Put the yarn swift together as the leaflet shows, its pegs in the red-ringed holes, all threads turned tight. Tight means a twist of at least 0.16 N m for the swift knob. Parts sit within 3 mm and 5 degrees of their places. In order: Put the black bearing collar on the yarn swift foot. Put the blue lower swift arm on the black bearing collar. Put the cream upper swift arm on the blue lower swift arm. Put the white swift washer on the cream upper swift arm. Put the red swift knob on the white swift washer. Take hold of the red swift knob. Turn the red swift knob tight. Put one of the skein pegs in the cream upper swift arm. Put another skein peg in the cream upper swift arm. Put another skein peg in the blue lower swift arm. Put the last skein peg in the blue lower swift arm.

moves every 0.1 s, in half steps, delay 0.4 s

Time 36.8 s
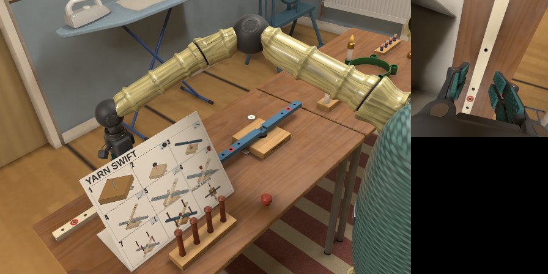C538 R409719491502600500431501573053e516622524

R500502500
hold
hold
hold
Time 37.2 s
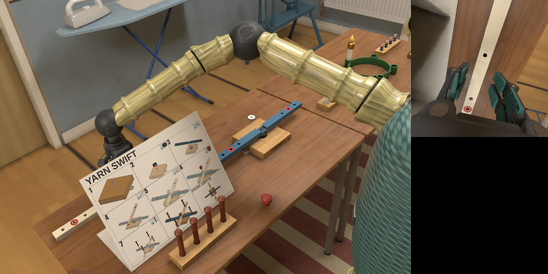C538 R408725491501600500431500573053e515623524

hold
R502522498e498516504
R502544498e494526504
R500548500e492524500
R498532500e496516500
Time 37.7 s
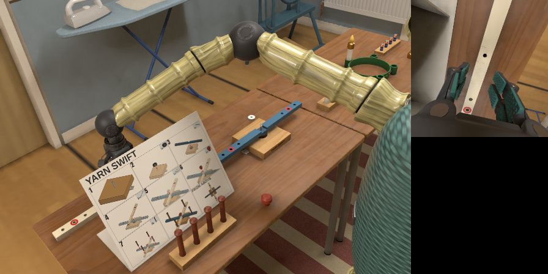C538 R408725491501600501431500573053e515624524

R502518498
hold
hold
R500498500500500502460
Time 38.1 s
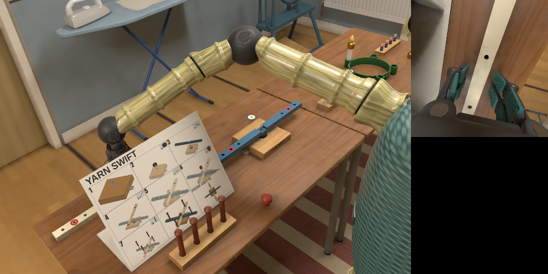C538 R408733491501600500431500573053e514629524

R500498500500500502460
R500498500500500500460
R500500500500500500463
hold
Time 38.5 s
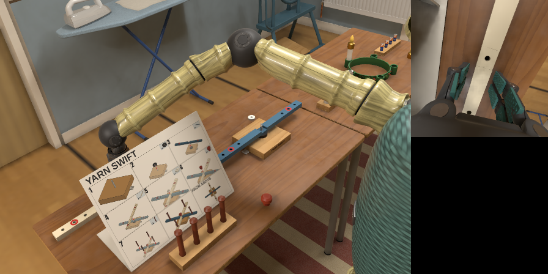C538 R408735491501600500431500573053e514629524

hold
hold
hold
hold
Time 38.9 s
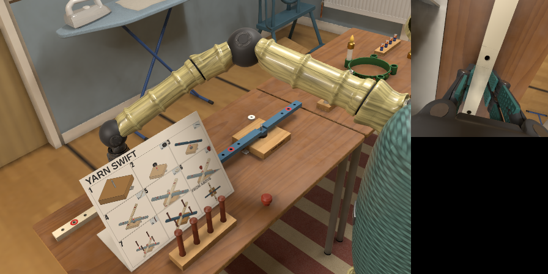C538 R408734491500600500431500573029e514629524

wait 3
R502472504
R506442510
R515416525e529458521
R525406541e541456533
R528408557e549454538
R532412561e551458538
R534416563500498498500e551464538
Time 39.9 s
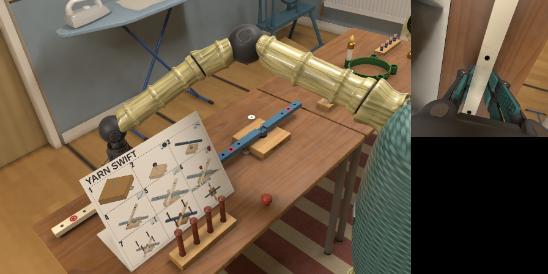C538 R409726493500600501431499573029e518622526

R536418567500494498500e553466538
R538420571500484498500e555472540
R540424571500476500500e555478540
R540424571500472500500e555480538
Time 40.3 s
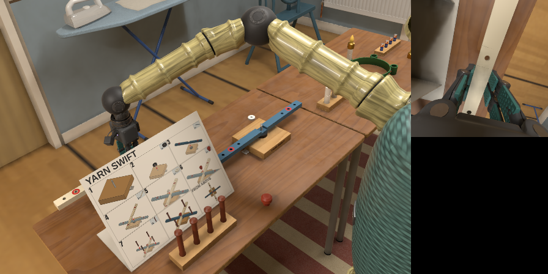C538 R415707505500600501431499572029e529613535

R540424571500470498500e553482534
R542426571500470498500e551484532
R546430572500470500500e557486534
R550430572500472500500e559488534
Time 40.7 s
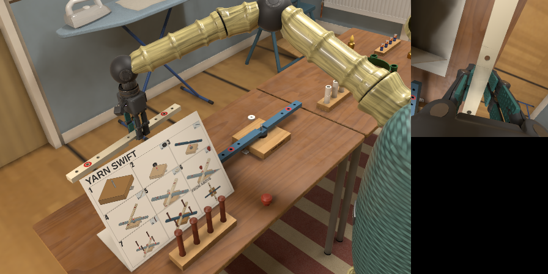C538 R425688523500600501420500560029e541608544

R556430568500472498500e559490532
R560436564500470498500
R566440562500470500500
R578448559500470500500e577496536
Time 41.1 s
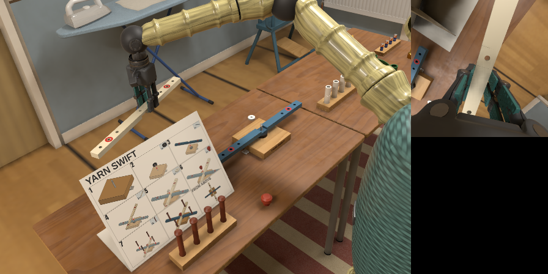C538 R433674537500600501409500542029e554604552

R588458551500470498500e585506541
R597474537500470498500e593512543
R603492525498470498500e599520543
R606514515500470498500e599530541
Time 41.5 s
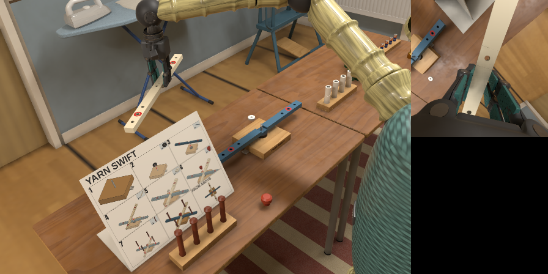C538 R446660551500600501402500520029e570602559

R604532509500472498500e597540539
R598548503498470498500e591548537
R592558499498470498500e585556535
R584568495498470498500
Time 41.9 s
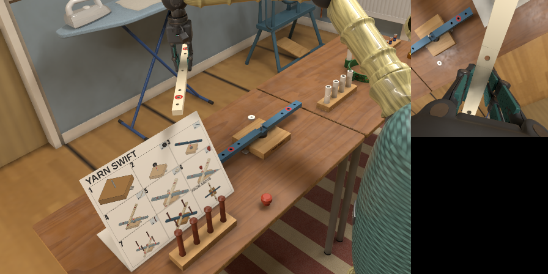C538 R471657559500600501400500494029e591607569

R580574491498470498500
R576578488498470498500
R572580488500472498500
R570582488500472498500
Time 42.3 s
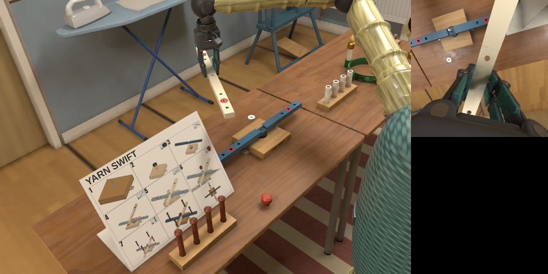C538 R489668560500600501403500474029e611619577

R566584488498470498500e562572512
R562582488498470498500
R556580490498474498500
R538570493500480500500
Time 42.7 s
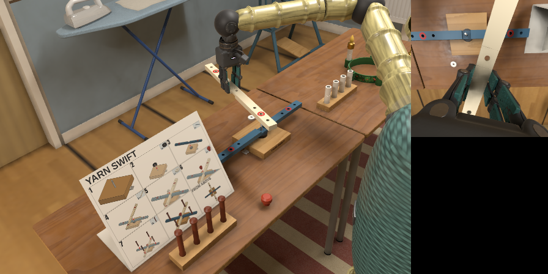C538 R506685558500600501412501453029e626632581

R520560495500486500500
R508546496
R502530498
R500514498
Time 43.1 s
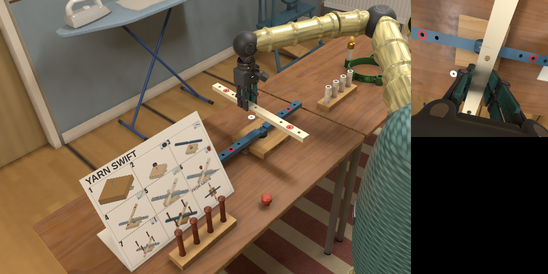C538 R519704556501600500424501435029e637646582

R500504498
hold
R500500500
hold
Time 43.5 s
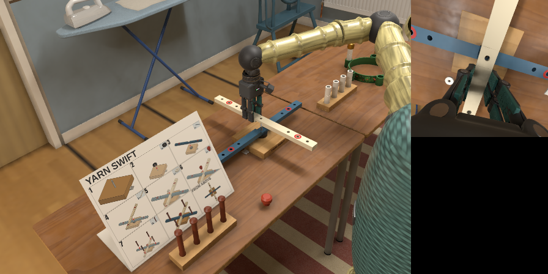C538 R521713556501600500427501432029e638648582

R500498498
hold
hold
hold
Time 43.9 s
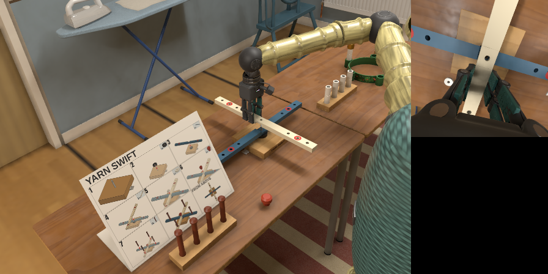C538 R521714556501600500427501432029e638648582

hold
hold
R500496498
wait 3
R500504498
R500510498
R500512498500498500500
R500512498
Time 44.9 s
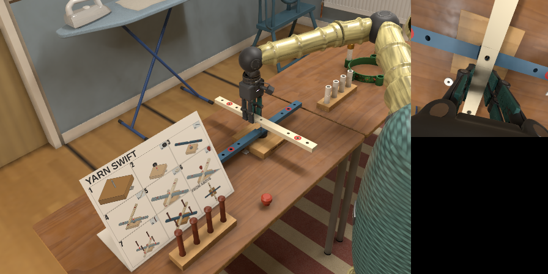C538 R521713556501600501427501432029e638648582

R500512498
R500514498
R500516498
R500520500
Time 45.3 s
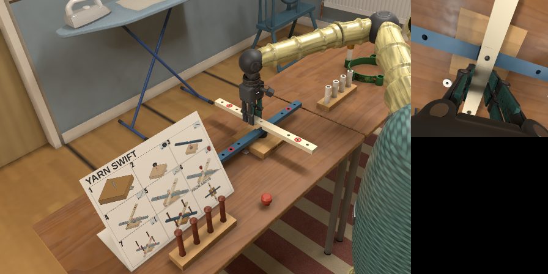C538 R521716556501600501427501431029e638648582

R500520500
R500520498
R500510498
hold
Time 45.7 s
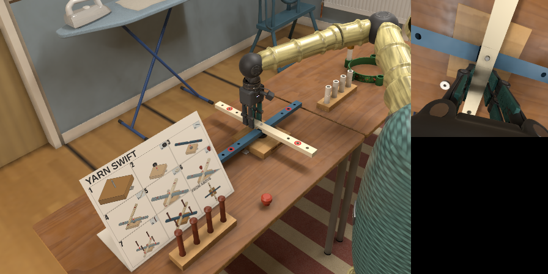C538 R521720556500600501427501431029e637649582

hold
R500500498502500502517
hold
hold
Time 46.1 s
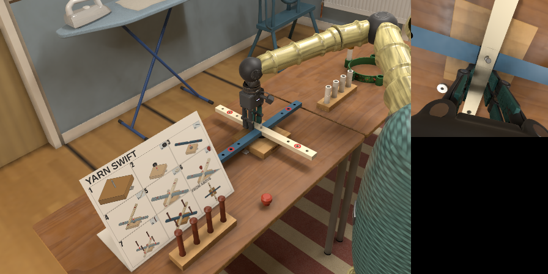C538 R521723556500600500427501431029e637649582

R500500500
R500494500
R498470500
R494442500500496498500
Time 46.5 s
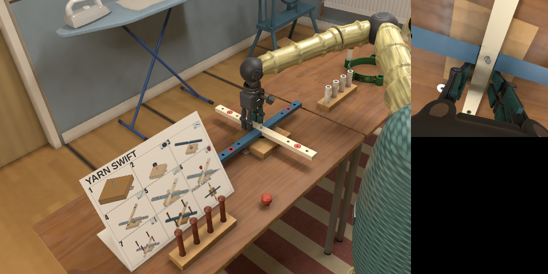C538 R521723556500600501427500431046e637649582

R480420505500488498500
R462410513500482500503e468462499
R445416518500478500500e450452498
R435432522500478498500e438446498
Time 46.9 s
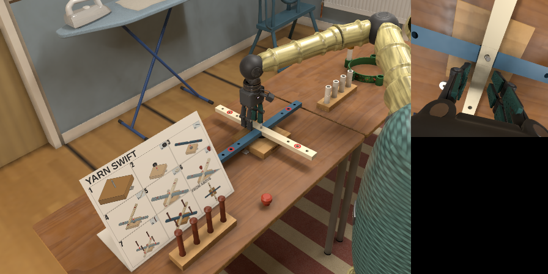C538 R520717556500600501428501430046e637648582

R435456520500482498500
R445480518500486500500
R466500513
R484514505
